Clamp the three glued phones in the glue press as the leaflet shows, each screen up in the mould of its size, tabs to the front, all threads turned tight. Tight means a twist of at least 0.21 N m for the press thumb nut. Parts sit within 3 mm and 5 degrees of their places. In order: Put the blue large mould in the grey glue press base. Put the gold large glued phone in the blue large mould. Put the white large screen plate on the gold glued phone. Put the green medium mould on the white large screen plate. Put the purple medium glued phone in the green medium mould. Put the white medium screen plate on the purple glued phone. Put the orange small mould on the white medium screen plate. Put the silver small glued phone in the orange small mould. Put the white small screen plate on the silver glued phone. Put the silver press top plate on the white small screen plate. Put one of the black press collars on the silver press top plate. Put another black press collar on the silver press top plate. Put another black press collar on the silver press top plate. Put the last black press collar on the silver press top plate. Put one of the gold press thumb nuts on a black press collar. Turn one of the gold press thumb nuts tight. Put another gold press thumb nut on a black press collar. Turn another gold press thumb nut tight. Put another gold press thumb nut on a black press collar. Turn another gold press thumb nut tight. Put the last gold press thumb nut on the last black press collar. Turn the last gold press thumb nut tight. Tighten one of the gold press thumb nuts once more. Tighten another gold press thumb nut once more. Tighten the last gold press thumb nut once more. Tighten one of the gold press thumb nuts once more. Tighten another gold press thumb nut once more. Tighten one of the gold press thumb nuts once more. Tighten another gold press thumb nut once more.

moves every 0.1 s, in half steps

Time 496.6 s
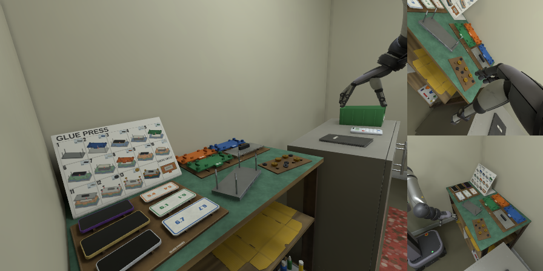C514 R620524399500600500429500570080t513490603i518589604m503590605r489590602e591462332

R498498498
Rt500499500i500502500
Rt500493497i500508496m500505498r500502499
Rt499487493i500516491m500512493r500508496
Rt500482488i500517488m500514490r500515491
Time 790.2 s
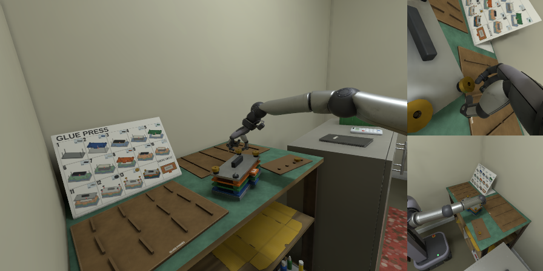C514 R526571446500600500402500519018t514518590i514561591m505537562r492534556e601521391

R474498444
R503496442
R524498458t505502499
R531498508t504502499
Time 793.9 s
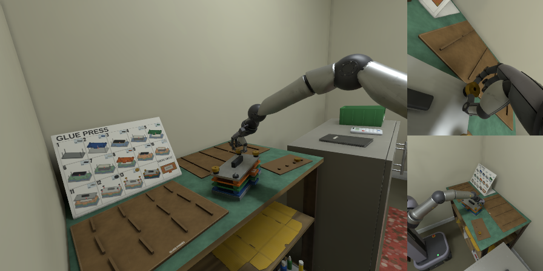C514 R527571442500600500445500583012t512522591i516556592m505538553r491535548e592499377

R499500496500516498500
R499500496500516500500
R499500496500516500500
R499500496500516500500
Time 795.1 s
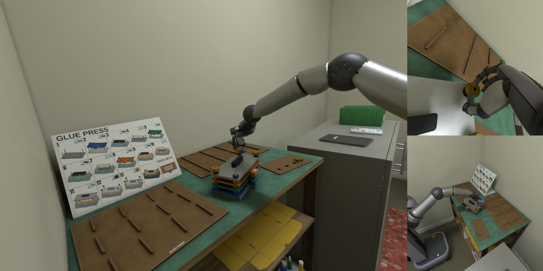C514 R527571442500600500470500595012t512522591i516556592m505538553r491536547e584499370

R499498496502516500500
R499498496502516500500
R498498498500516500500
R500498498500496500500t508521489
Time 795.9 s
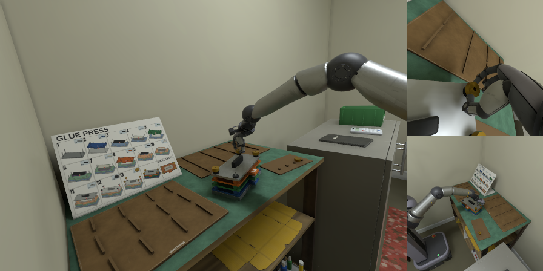C514 R527571442500600500474500596012t513522591i517556592m505538553r491536547e582499369

Rt504512495i500487494
Rt500501500i500499500
Rt500499500i500501500
Rt500497500i501503500
Rt500496501i500504500
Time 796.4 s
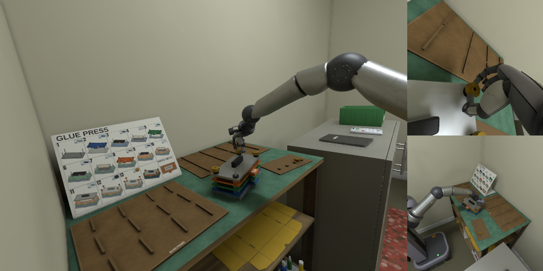C514 R527570442500600500474500597014t512521591i516558592m505538553r491536547e582499369

Rt500493501i500507500m500499502r500499502
Rt500495499i498506499m500499505r500499504
Rt501497499i498503499m500499506r500498506
Rt501500499m500499506r500499505
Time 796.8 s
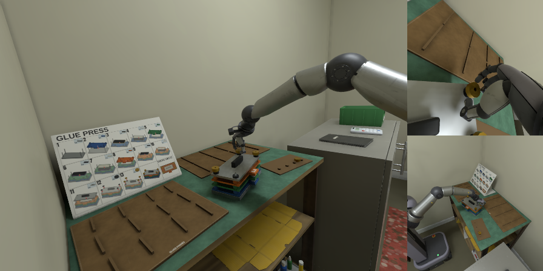C514 R527571442500600500474500597023t512515591i515564592m505537557r491534550e582499369

Ri499500500m500500504r500499504
R502488498i499500500m500500503r500500503
R504468499500498500500
R524456500500490500500
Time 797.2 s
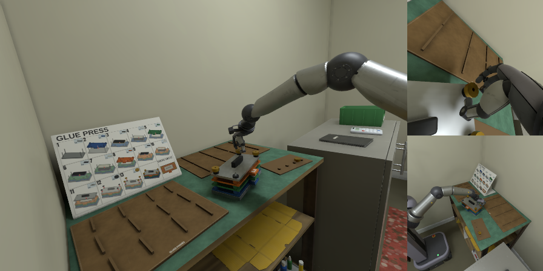C514 R527569442500600500474500597022t513515591i514564592m505536562r491534555e583498369

R558458505500472500500
R594474509500460500500
R614496511500454500500
R620516510498456500500
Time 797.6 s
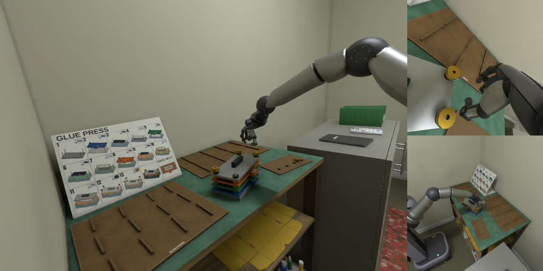C514 R541564444500600500455500589022t513515591i513564592m505536562r491534555e599491373

R621528508500462500500
R621536508500470500500
R619538508500476500500
R618540510500484498500
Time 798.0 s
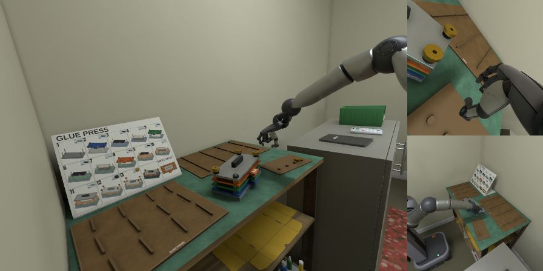C514 R562570446500600500438500578022t513515591i513564592m505536562r491534555e622491379

R620538510500490498500
R618538512
R614536509498502500500
R600534508498506500500e574528497
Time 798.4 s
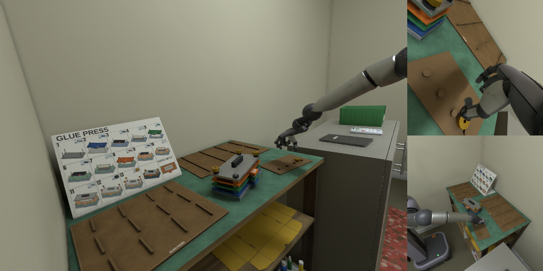C514 R581576449500600500434500576022t513515591i513564592m505536562r491534555e639496381

R576526506500506500500e554522496
R550516503500506498500e533514496
R524506500e517506497
Re506502499
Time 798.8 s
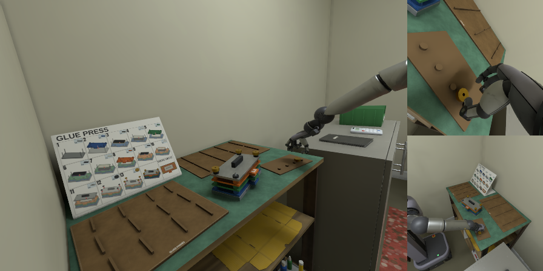C514 R595581450500600500437500578022t513515591i513564592m505536562r491534555e647499380

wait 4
R498498500
hold
hold
hold
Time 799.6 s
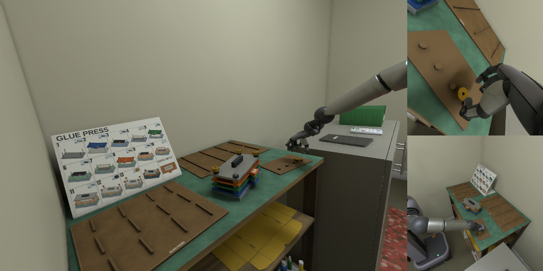C514 R595581450501600500438501578022t513515591i513564592m505536562r491534555e647499380

R500516502500498502500
R501534504
R503542505
R502536502
